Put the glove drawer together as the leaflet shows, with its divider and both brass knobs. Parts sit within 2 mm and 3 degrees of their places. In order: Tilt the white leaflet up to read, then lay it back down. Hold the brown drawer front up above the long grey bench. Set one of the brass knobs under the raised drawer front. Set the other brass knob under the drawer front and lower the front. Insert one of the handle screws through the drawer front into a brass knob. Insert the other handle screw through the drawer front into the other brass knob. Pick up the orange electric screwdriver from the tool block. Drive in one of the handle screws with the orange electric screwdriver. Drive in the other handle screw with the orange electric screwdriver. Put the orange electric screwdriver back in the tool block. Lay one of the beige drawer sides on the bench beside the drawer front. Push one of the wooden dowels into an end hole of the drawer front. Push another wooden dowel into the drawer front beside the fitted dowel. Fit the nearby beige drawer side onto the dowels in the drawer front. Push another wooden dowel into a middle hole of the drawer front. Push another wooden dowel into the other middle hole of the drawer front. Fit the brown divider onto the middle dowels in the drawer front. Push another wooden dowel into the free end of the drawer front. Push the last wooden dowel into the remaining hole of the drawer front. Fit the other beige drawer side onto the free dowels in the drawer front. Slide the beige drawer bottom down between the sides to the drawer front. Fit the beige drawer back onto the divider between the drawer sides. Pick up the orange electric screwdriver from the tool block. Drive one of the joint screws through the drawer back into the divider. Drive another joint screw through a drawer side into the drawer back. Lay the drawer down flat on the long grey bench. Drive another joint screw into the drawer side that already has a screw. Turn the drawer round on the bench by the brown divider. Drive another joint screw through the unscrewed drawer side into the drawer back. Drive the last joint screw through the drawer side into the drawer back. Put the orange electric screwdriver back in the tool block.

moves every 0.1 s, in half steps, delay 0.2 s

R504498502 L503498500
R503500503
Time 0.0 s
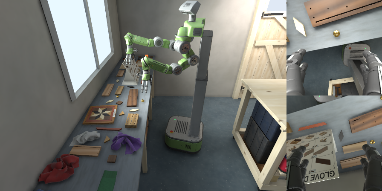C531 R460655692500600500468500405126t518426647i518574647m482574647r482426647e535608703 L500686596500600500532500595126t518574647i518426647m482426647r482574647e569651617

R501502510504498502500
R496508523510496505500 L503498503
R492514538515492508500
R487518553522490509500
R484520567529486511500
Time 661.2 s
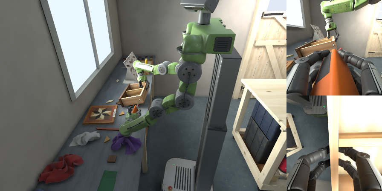C531 R497701619527596495406527520006t518489645i518512645m482511646r482489645e539630572 L476697529523498597597500477015t521514644i518483645m482481645r482518645e516645453

L504498504
hold
L501496499
hold
hold
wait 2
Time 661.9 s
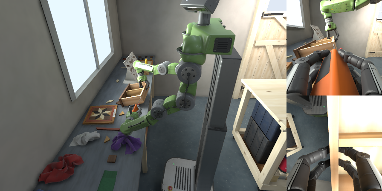C531 R497701619527596495406527520006t518489645i518512645m482512646r482489645e539630572 L477697532523498597597500477015t521514644i518483645m482481645r482518645e519647453

hold
hold
Ri500454463m500450456r500546462 L502498496
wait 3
L501496501
L503496503
L503498506
L503498506
L504498507
L505498506
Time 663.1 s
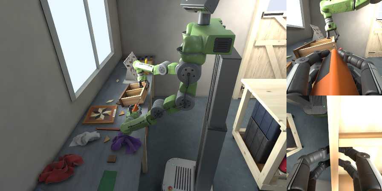C531 R497701619527596495406527520006t518489645i518512645m482512646r482489645e539630572 L477697532523498597597500477015t521514644i518483645m482481645r482518645e519647454

hold
L503498500
hold
hold
hold
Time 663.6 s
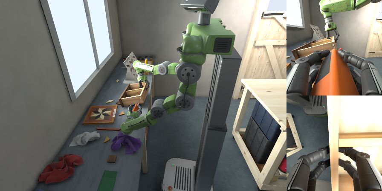C531 R497701619527596495406527520006t518489645i518512645m482512646r482489645e539630572 L477697534523498597597500477015t521514644i518483645m482481645r482518645e519647455

Re496488501 L501496501e493490504
L503496506
R500494494 L504496510
R502496490 L505500509
R500496489 L505496509
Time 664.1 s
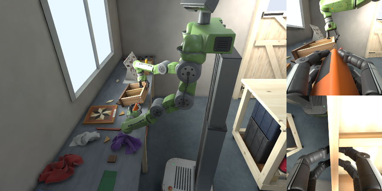C531 R497701619527596495406527520006t518489645i518512645m482512646r482489645e539629572 L477697535523498597597500477015t521514644i518483645m482481645r482518645e518646455

R499496487m500450455r500546463 L505496509
R498494486 L508496514
R498496483t500534476i500453462m500451459r500547461 L509496519
L509496519
hold
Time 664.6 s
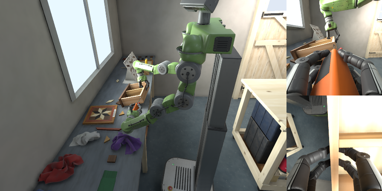C531 R497700618527596496406527521006t518489645i518512645m482512646r482489645e539629572 L478697537522498597597500478015t521514644i518483645m482481645r482519645e518647456

L508494517
hold
L508496517
L508496517
hold
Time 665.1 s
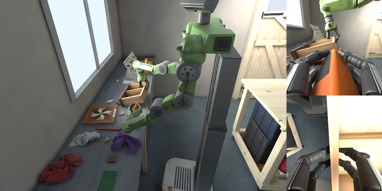C531 R497700618527596496406527521006t518490645i518512645m482512646r482489645e539629572 L478697537522498597597499478015t521514644i518483645m482481645r482519645e518647456

hold
hold
hold
L508496514
hold
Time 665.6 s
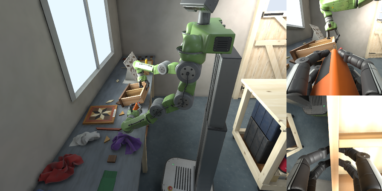C531 R497700618527596496406527521006t518490645i518512645m482512646r482489645e539629572 L478697538522498597597499478015t521514644i518483645m482481645r482519645e518647456

hold
hold
L508494514
hold
hold
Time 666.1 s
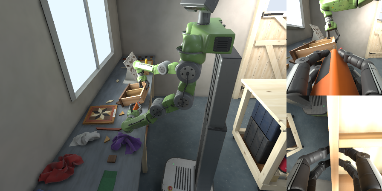C531 R497700618527596496406527521006t518490645i518512645m482512646r482489645e539629572 L478697538522498597597499478015t521514644i518483645m482481645r482519645e518647456

L507496513
L507496513
hold
hold
L507496513
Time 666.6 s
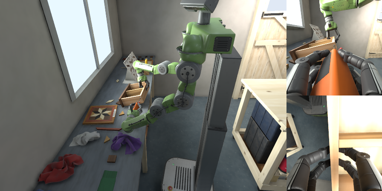C531 R497700618527596496406527521006t518489645i518512645m482512646r482489645e539629572 L478697538522498597597499478015t521514644i518483645m482481645r482519645e518647456

hold
hold
L508494512
L508494512
hold
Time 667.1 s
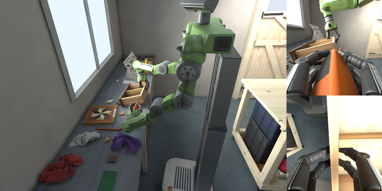C531 R497700618527596495406527521006t518490645i518512645m482512646r482489645e539629572 L478697539522498597597499478015t521514644i518483645m482481645r482519645e518647457

L507496513
hold
hold
hold
L507494513
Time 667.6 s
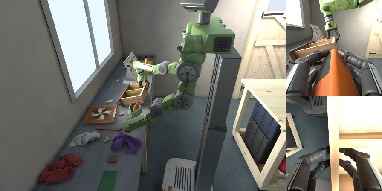C531 R497701618527596496406527521006t518490645i518512645m482512646r482489645e539629572 L478697539522498597597499478015t521514644i518483645m482481645r482519645e518647457

L508494514
hold
hold
L508496514
hold
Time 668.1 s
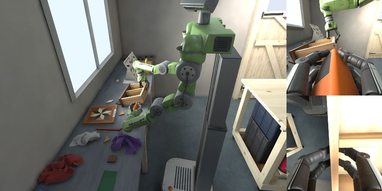C531 R497700618527596496406527521006t518490645i518512645m482512646r482489645e539629572 L478697539522498597597499478015t521514644i518483645m482481645r482519645e518647457

hold
hold
hold
L508494514
hold
